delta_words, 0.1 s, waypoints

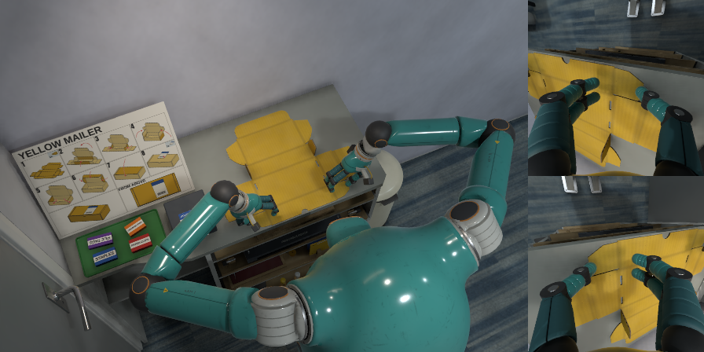R 171 1448 750, -38 91 -15, -85 -40 -34, 50, tips 0 -37 147, 12 30 146, -12 30 146. L -58 1448 653, 37 91 16, -84 40 -35, 50, tips 0 37 147, 12 -31 146, -12 -31 146. Base. Camera 2332, -3 88 47, 100 4 0

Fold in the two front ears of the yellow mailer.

R left 4 up 6 near 1 tipnear 1 tipleft 2 close 14t500505500i500500500m500500500 L right 4 up 7 away 2 tipaway 1 tipright 1 close 15t500494499i500500500m500500500 B499500500
